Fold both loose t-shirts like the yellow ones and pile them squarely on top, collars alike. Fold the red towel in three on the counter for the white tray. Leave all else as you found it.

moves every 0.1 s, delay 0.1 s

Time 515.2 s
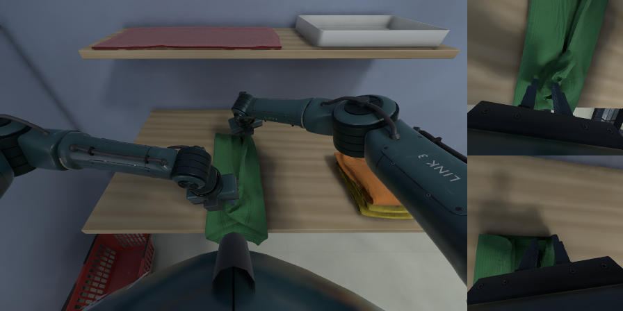C546 R511614396508584553595478521028e553545312 L493613316522595524597477500028e407548302 E500545

R490499499 L489499500
R493497499 L491497500
R493494499 L492494500
R494491499 L493491500
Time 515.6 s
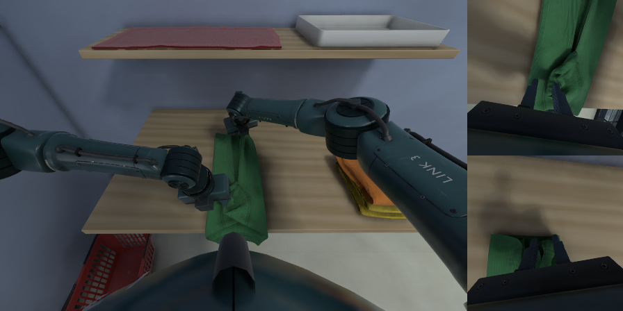C546 R507613396506584553596480521028e550545312 L488612316521595524598478500028e402547300 E500545

R495490498 L494489501
R496490497 L495489501
R498490498 L496489500
R499492498 L498491500
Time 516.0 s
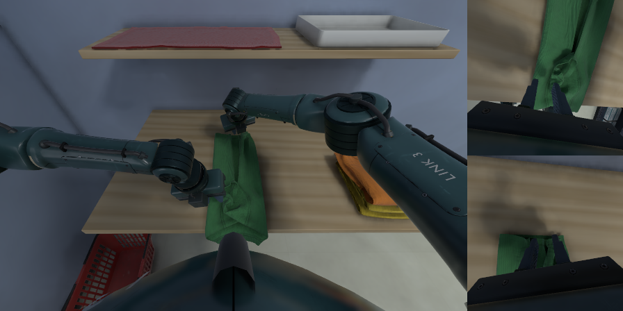C546 R504609395506584553596479521028e549543312 L485608316521595524598478500028e400545298 E500545

R499495498 L499494500
L499497500
hold
hold
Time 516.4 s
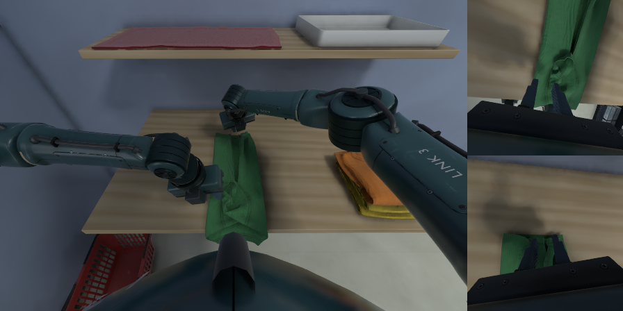C546 R504607394506584553596479521028e550541312 L485605316521595524598478500028e399543298 E500545

hold
R500499500500500501497 L501499501500502501500
R500498500500500502495 L502498501500504502500
R502497500499500502500 L504498501501507502500
R502496500499500503495 L504498502501510503503
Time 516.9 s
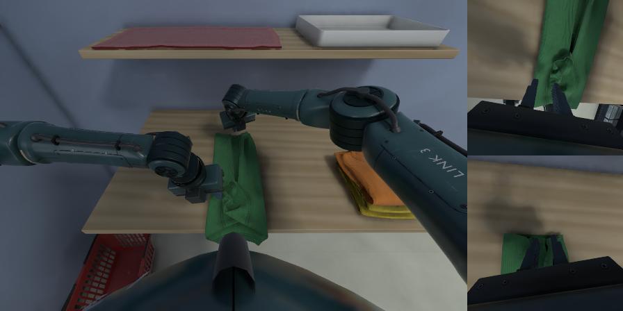C546 R504606394505585553596481521023e551541312 L485605316520595523598480498028e399543298 E500545

R502496500499500504500 L505498502500512503500e508491505
R503496499499500504496 L506497502500513504500e509491506
R503497499499500504500 L506497502501514504500
R503497499499500504496 L506498502501514503503
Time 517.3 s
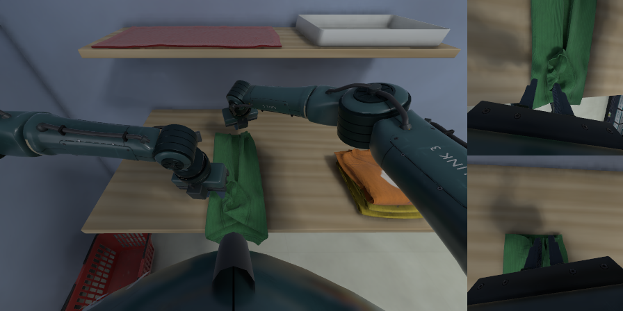C546 R505604394501586552597486521014e554540312 L487603317519596520597484481031e402539300 E500545

R502497499499500504500 L506498502501514503500
R503497499499500504500 L506499502500514503500
R503498499499500504500 L506499503501514503500
R504499499499500503497 L506499503501514503500
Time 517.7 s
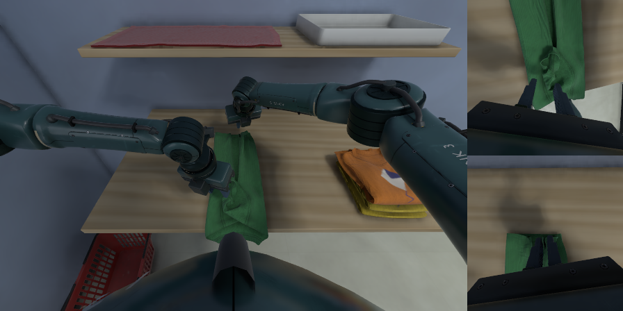C546 R506603393496586551597492521010e558539312 L490602318519597517591489461034e405538302 E500545

R503499499499500503500 L506499502501514503500
R503499499499500503495 L506499502501514503504
R503499498 L506499502501514503500
R503500498500500502500 L506500502501514503500e509494504
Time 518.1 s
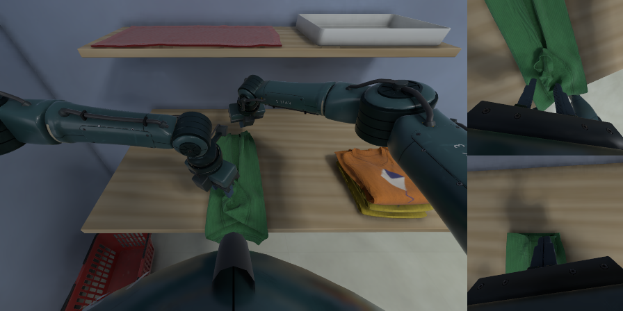C546 R508602393492587549598497521000e562539312 L492601319518597514581494442038e408537304 E500545

R503500499500500502500 L506500501501514502500
R504500499 L506500502501514502500
R503501498499500501500 L507500502501514502500
R503500498 L507500502501514502503
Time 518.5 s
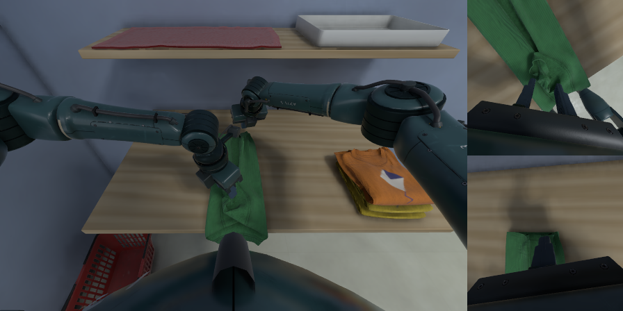C546 R509603392490587549598499522000e565539312 L495602320517598512568497426038e412536305 E500545

R504500498 L507501502501515501500
R504501498 L507502502501516501500
R504502498 L508502502502517501500
R505503498 L508503502502518501500
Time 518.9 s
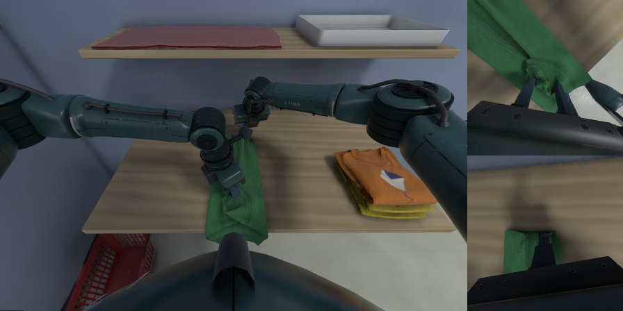C546 R510603392489587549598500521000e567539312 L498603321517598509550500413041e415537306 E500545

R505504497 L508505502502519501500
R505506497 L509506502501518502500
R505506497 L508507502501517502500
R504507497 L507507502501516501500e509501503
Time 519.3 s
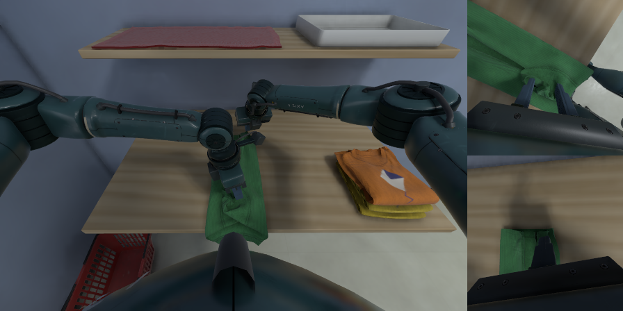C546 R513605390489587549598500521000e569539311 L502604322517598507524502403041e419538308 E500545

R503507497 L506507502501514500500
R503507497 L505507501501511500500
R502507498 L503507500500507501500
R501506499 L502506501500503501500
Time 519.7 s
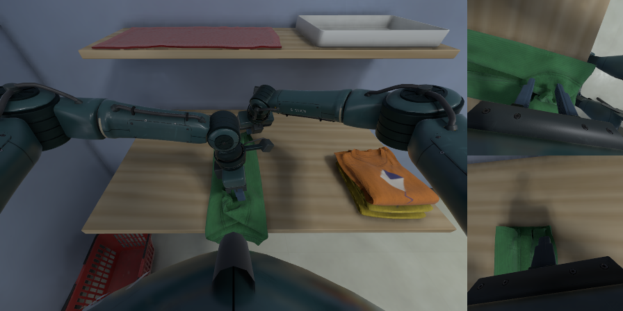C546 R514608389489587549598500521000e571540311 L504608322517598504504503400041e422539309 E500545

R500504500
L500501500
hold
hold
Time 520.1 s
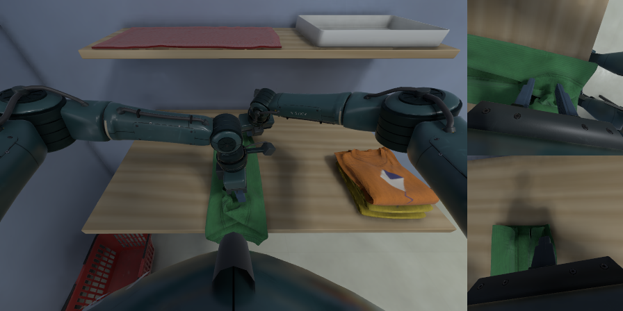C546 R514609389489587549598500521000e571541311 L505609322516599503501503400041e423540309 E500545

R500504500 L499503500
R500509499 L498505500
R500512499 L497507500
R500512500 L496506500
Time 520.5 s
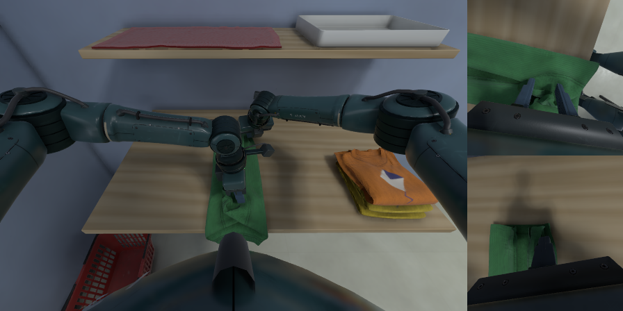C546 R514612389489587548598500521000e571542311 L504611322517599504501504400041e422541309 E500545

R500510500 L496505500
R500507500500500500510 L495504500
R500504500500500500507 L493503500
R500502500500500500510 L492502500
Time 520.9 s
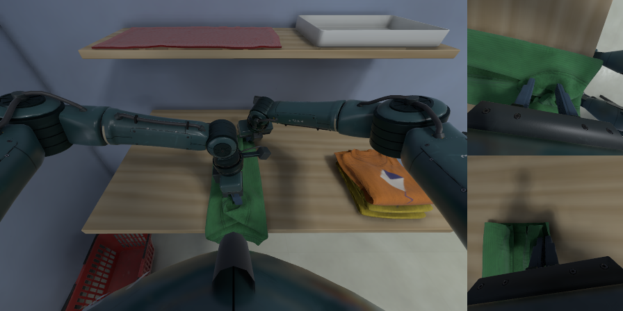C546 R514615389489587549598500521008e570544311 L502613322517599504501503400041e421542308 E500545

R499500500 L491501500
R498500500500500500521 L489501500
L487500500
R498501499500500500513 L487500500
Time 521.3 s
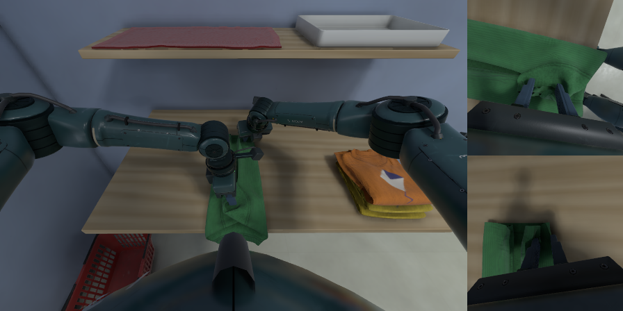C546 R514616389489587549598500521026e569544311 L498613322517599504501504400041e417542307 E500545

R498501499 L487500500
R497500500500500500512 L488501500
R497500500 L488501500
R497500500500500500512 L488500500
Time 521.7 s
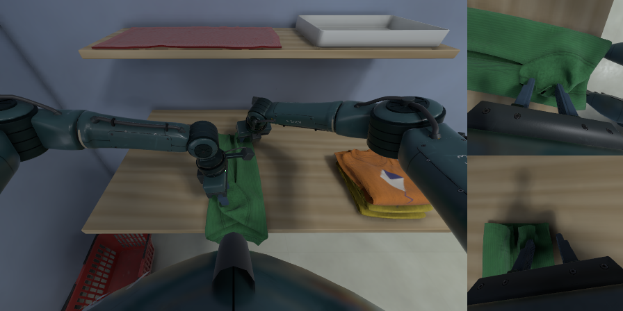C546 R513616389489587549598500521047e569545311 L492613322517599504501504400041e412542305 E500545

R498500500 L488500500e488496495
R498499500500500500506 L488500501e489497495
L489500500e489497495
R499500500 L490500500500500500500
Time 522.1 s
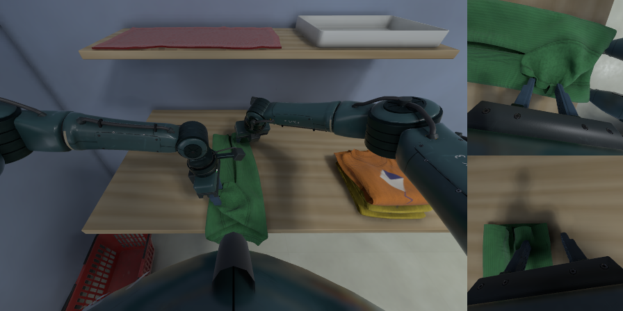C546 R512616389489587549598500521061e568545311 L487614322517599504501504400041e408541303 E500545

R499499501 L491499500
R499497500 L492499500
R499494500 L492497501
R499492500 L493494502
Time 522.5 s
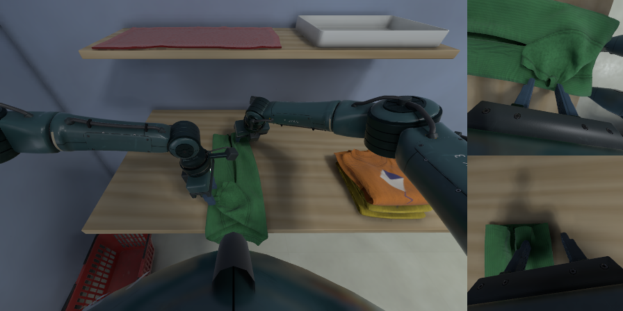C546 R511615389489587549598500521061e568544311 L483613322517599504501504400041e404541301 E500545

R499489499 L493491502
R500487499 L494490502
R500487499 L496489502
R500488499 L497490502
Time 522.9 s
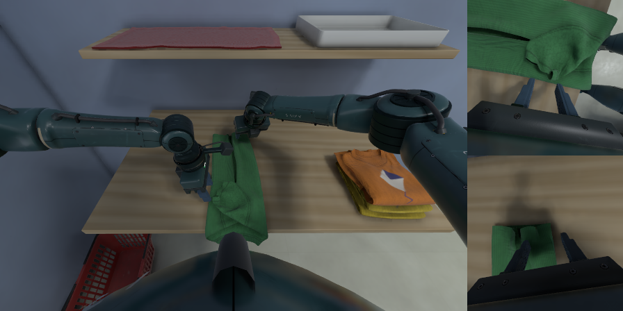C546 R511610388489587549598500521061e569542312 L481609323517599504501504400041e401539300 E500545

R499490499 L497493502
R500493499 L498495501
R500497500
hold
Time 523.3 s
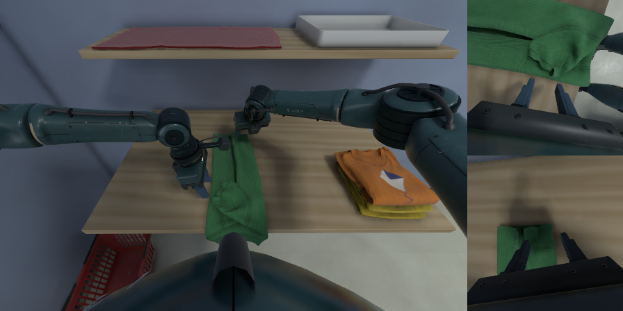C546 R511607388489587549598500521061e569540311 L480606324517599504501503400041e400538299 E500545

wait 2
R500500500 L500499501
R500499500e501500500 Le500500500
Re502503500 L500499500e499503499
Re503506500 Le498507498
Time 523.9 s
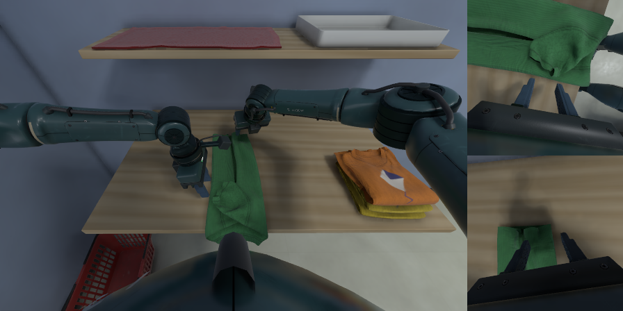C546 R511606388489587549598500521061e569539311 L480606324517599504501504400041e400537299 E500545

Re503507499 Le499509499
Re502507499 Le499507499
Re502509499 Le499509499
R500501500e502510499 L500501500e499510498
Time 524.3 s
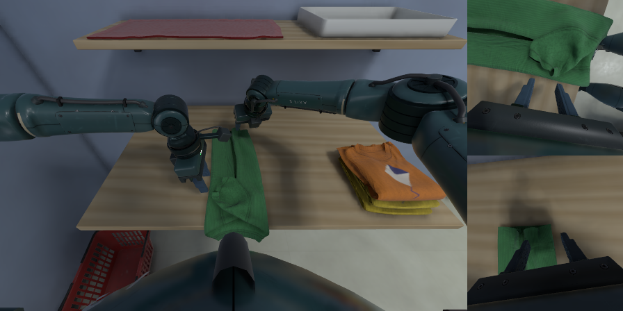C546 R511599388489587549598500521061e570536311 L480599324517598504501504400041e400534299 E500545

Re502508499 Le500509499
Re501506499 Le499507499
R500500500 L499500500
hold
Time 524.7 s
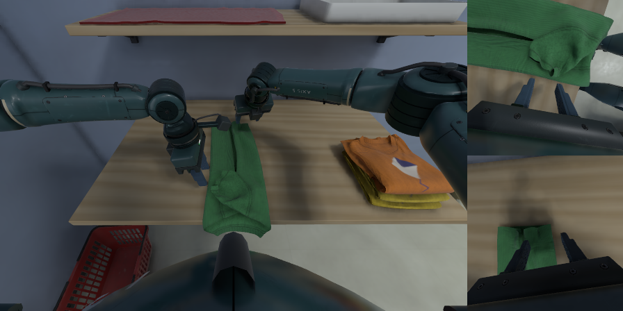C546 R511592388489587549598500521061e571532311 L480592324517599504501503400041e400530298 E500545

hold
hold
hold
hold
R500500500499502501500 L501500502
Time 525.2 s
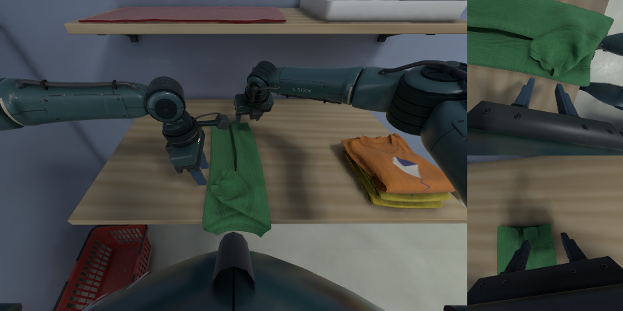C546 R511592388489587549598500521061e571532311 L480592324517599504501503400041e399530298 E500545

R500500499498504502497 L501500504501500499500
R500500498497507504500 L500500507
R500499497496509505500 L499500509501500499500
R500499497495511506500 L500499511501501499500
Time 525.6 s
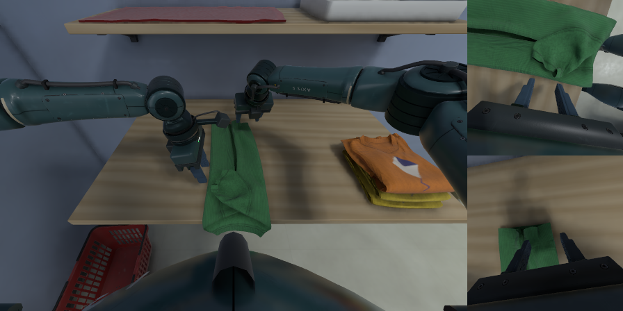C546 R511592387489588546599505514058e571532311 L480592326518598504501504400041e399531298 E500545

R500500497494513506496 L500499513502501499500
R500500497493514506500 L500499514502500499500
R500500496493514507500 L500500514501500499497
R500500496494514507500 L500500514501500498500
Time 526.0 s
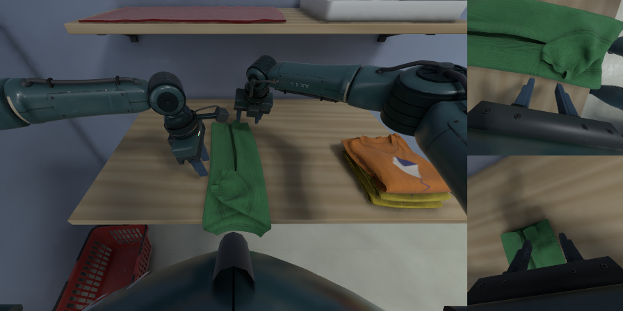C546 R511592386490591540599514494054e569532311 L480591331519598506500507400040e400531298 E500545

R500500497494514506496 L500500514
R499499497494514506500 L500499515501500499500
R500500496494514506500 L501499515501500499500
R501500497494514506500 L501500515501500499500
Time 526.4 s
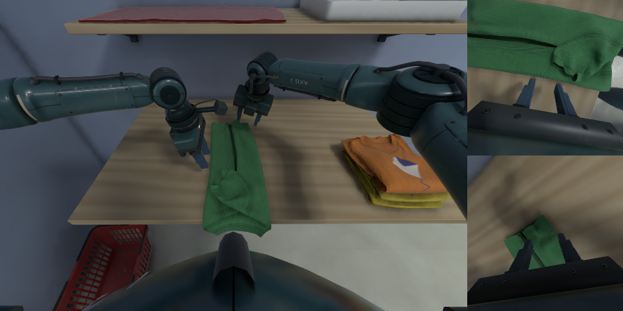C546 R511592384489593534593522472050e568533311 L480591338521597507500507400038e401532299 E500545

R500500497494514506496 L500500515501500499497
R500500497494514506500 L500500516501500499497
R500500497495514506500 L500500516
R500500497495514506500 L500500516
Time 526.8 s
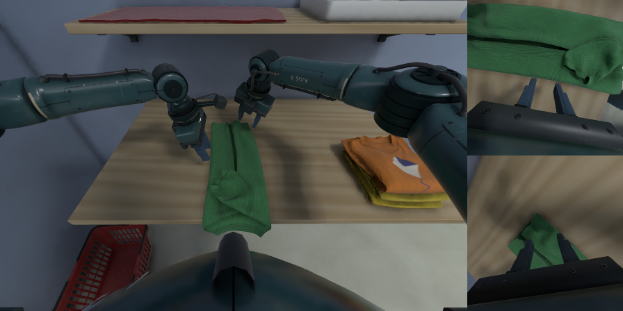C546 R511592383487595528583526451046e568534312 L480591344523597508500509400035e403533300 E500545

R500501497495514505495 L500500516
R500501497494514505500 L500501517
R499501497494514505500 L501501517e510498505
R499501497494515505500 L501501517
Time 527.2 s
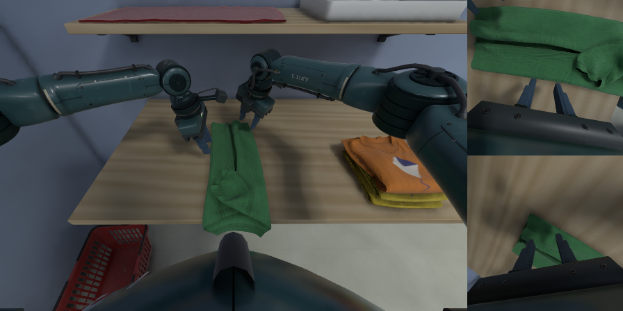C546 R511592382485596523569527432041e567534312 L480592351523597508500508400035e406534302 E500545

R499502497495515505496 L501501517501500500497
R499502497495514505500 L501502518
R499503497494514505500 L501503519
R499503497494515504500 L501504519
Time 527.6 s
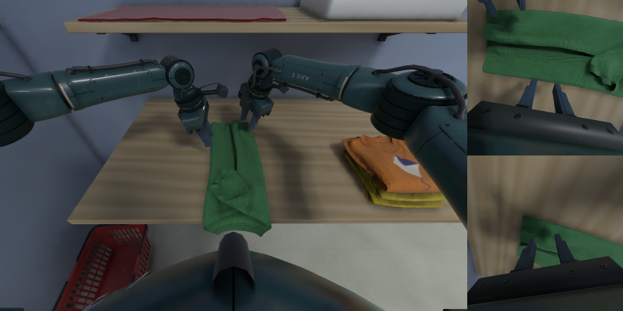C546 R511592381482597519550525417037e567535312 L480592359523597509500509400032e410534304 E500545

R499503497494515504496 L501504519
R498503497494514504500 L501503519
R498504497494514504500 L502504519
R498504497494515504500 L502504520
